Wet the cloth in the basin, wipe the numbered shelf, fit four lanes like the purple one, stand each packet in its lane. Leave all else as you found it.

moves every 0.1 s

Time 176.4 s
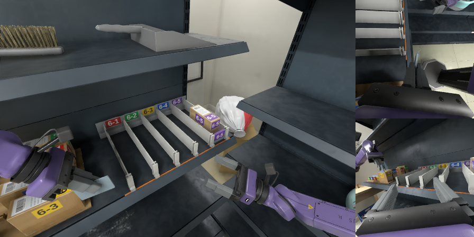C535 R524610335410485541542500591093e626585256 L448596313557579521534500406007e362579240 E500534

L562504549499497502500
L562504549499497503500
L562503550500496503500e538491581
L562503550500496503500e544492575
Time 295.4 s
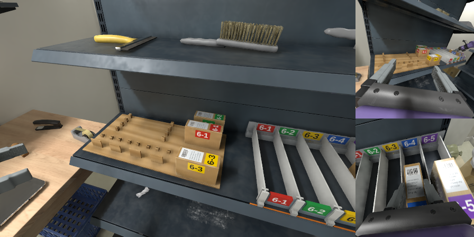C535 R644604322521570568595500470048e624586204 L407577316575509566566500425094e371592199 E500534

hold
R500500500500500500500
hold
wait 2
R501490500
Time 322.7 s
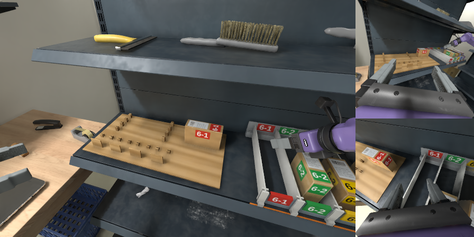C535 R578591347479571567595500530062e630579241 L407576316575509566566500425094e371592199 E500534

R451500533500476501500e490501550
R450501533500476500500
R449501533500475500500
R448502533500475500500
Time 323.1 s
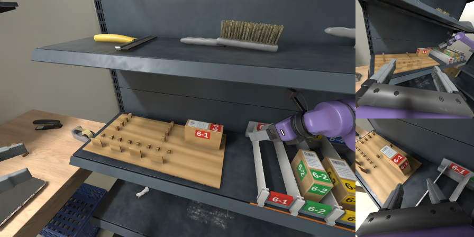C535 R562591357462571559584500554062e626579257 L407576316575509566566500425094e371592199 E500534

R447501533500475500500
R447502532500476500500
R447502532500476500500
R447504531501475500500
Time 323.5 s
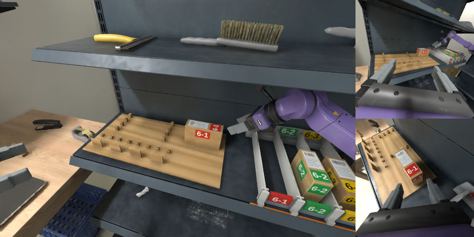C535 R546591368447571546566500575062e617578274 L407576316575509566566500425094e371592199 E500534

R447505531501475501500
R448506530501476501500e452501547
R450507528500478500500e449501542
R458507523500481500500
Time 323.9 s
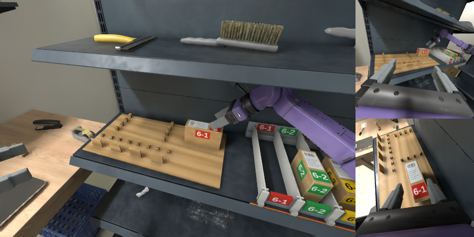C535 R529593377436571531544500590062e603578289 L407576316575509566566500425094e371592199 E500534

R468506517500486500500
R481503510501491500500
hold
hold
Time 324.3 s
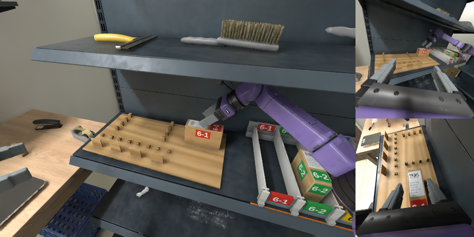C535 R521594382433571522532500595062e593577296 L407576316575509566566500425094e371592199 E500534

R500500500500500500500
hold
hold
hold
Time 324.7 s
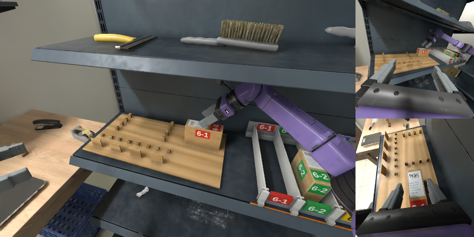C535 R521594382433571522531500595062e593577296 L407576316575509566566500425094e371592199 E500534

R500500500
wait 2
R500505501500501500500
R501510501
R501516501
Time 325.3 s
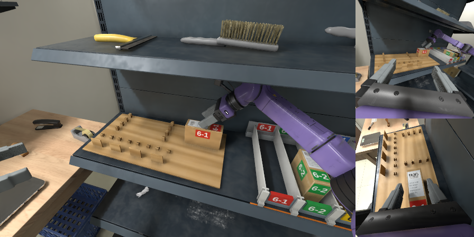C535 R521596382433571523532500595062e593578296 L407576316575509566566500425094e371592199 E500534

R501518500
R500518500
R500516500
R500511500
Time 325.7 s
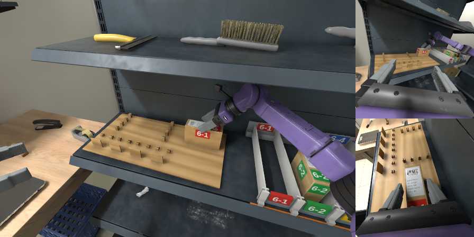C535 R521602382433571523532500595062e594580296 L407576316575509566566500425094e371592199 E500534

hold
hold
hold
R500500499500500500497
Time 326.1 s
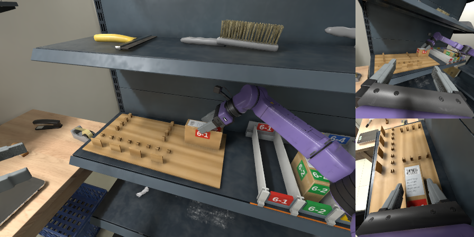C535 R521602382433571523532500595062e594581295 L407576316575509566566500425094e371592199 E500534

hold
R500500500500500500497
R501500500
R501500500500500500497
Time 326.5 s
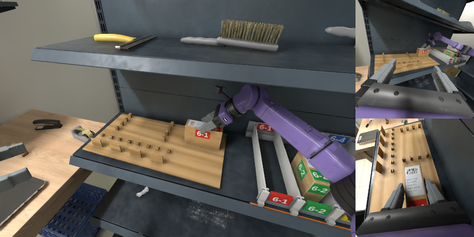C535 R521603382433571523532500595053e594581295 L407576316575509566566500425094e371592199 E500534

hold
R500500500500500500497
hold
R500500500500500500497
hold
R500500500500500500497
R500500500500500500497
R500500500500500500497
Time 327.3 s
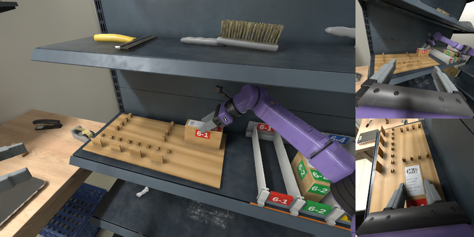C535 R521603382433571523532500595049e594581295 L407576316575509566566500425094e371592199 E500534

R500500500500500500497
R500500500500500500497
R500500500500500500497
R500499500500500500497
R500491500
R500484500500502500497
R501481500500507500500
R502485498500513500500
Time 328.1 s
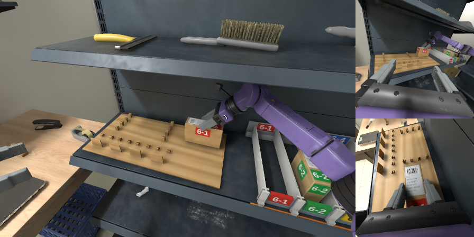C535 R521599382434571524534500594049e594580295 L407576316575509566566500425094e371592199 E500534

R505488494501519500500
R506490489501522501500
R509490484501525501500
R510491480501525502500
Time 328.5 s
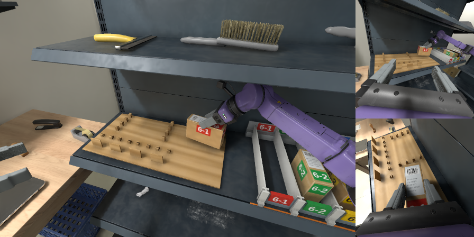C535 R523596380441571539554499584049e601579291 L407576316575509566566500425094e371592199 E500534

R511491476500526502500
R511492473500526502500
R512492470501526501500
R512491468501526501500
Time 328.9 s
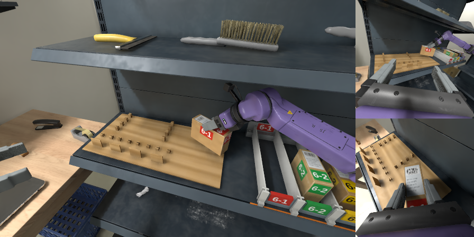C535 R526594372453570554576500566049e609577283 L407576316575509566566500425094e371592199 E500534

R513489467501526501500e515493483
R515489466501526501500
R519487467501527501500
R523487467501527501500
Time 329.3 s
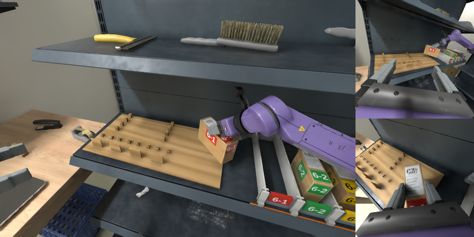C535 R531591361470568567591499542049e614575278 L407576316575509566566500425094e371592199 E500534

R530487468500527501500
R538487470499527500500
R548488472498527500500
R556489474498526500500
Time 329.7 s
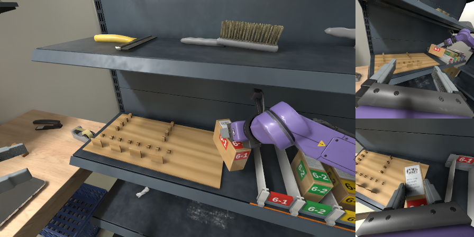C535 R542586352490568573599500514049e618571271 L407576316575509566566500425094e371592199 E500534

R565493476497526500500
R571497478497525500500
R572503481497523500500
R568508483497520501500
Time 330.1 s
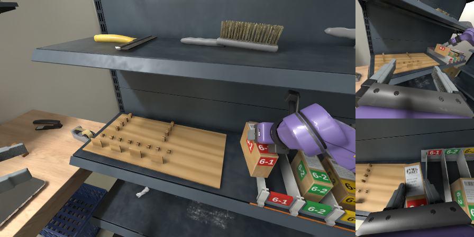C535 R562585344510569571599500487049e624571260 L407576316575509566566500425094e371592199 E500534

R558510487498516501500
R545510490498512500500
R529506494
hold
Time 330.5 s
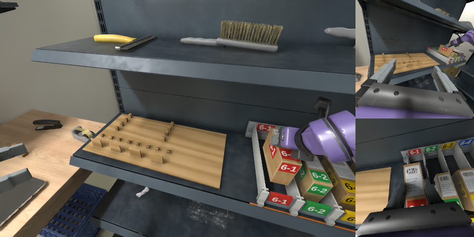C535 R578588341519571568596500472049e627574250 L407576316575509566566500425094e371592199 E500534

hold
R501500499500501500500
hold
hold
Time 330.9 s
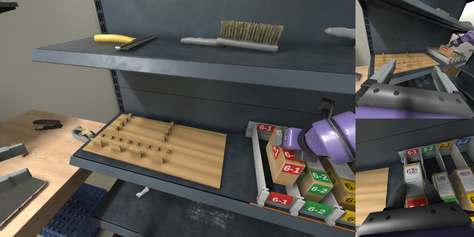C535 R579588340521571568596500471049e628575249 L407576316575509566566500425094e371592199 E500534

R500500500
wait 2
R500508500
R500517501
R500527500
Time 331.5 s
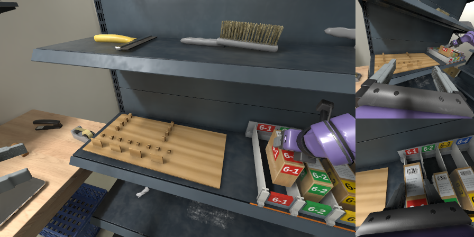C535 R580590340521571567596500471049e628575249 L407576316575509566566500425094e371592199 E500534

R500531500
R500532500
R500529500
R500524500
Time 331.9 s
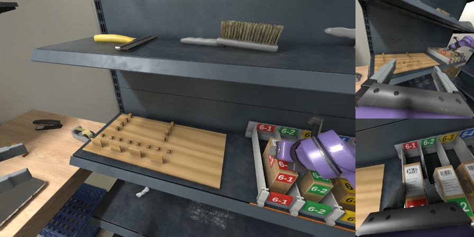C535 R580600341521571568596500471049e628577247 L407576316575509566566500425094e371592199 E500534

R500519499
R500512499
hold
hold
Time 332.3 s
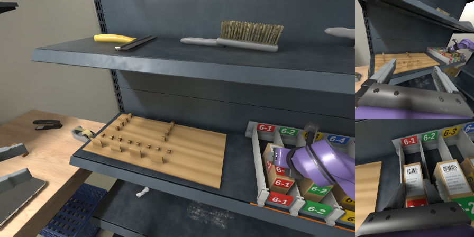C535 R580605341521571568596500471049e629578246 L407576316575509566566500425094e371592199 E500534

R500501500500500500510
hold
hold
hold
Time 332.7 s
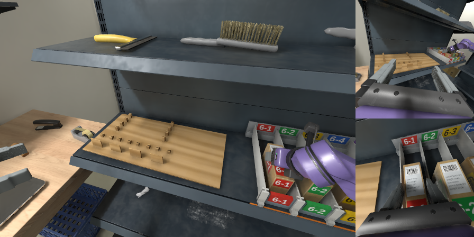C535 R580605341521571568596500471059e629578246 L407576316575509566566500425094e371592199 E500534

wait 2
R500489500
R500479500
R500472500500499500500
R501473498500495500500
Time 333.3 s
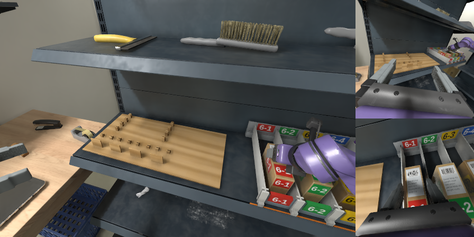C535 R580600341521571568596500471059e629577247 L407576316575509566566500425094e371592199 E500534

R505474493499489500500
R511475487500483500500
R520476477500479500500
R527478468501476501535
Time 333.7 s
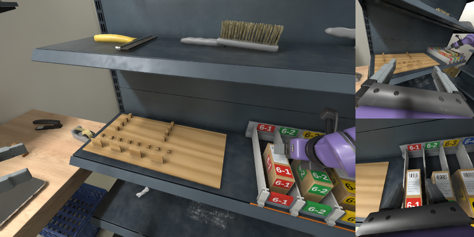C535 R582592337510571570599500485059e630579239 L407576316575509566566500425094e371592199 E500534

R533481458501475501500e498522427
R535484451502475501500
R534485444504476501500
R530484438505477501500
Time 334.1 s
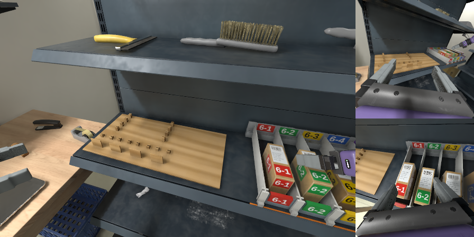C535 R593587323491570571599501512094e628587216 L407576316575509566566500425094e371592199 E500534

R522482435507478501500
R515481436507481501500
R508483445507485501500
R504487458505489501500e480519473
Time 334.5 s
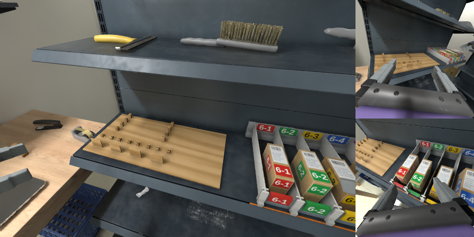C535 R599581304474564573594500533094e619598198 L407576316575509566566500425094e371592199 E500534

R501492474503493501500
hold
hold
hold
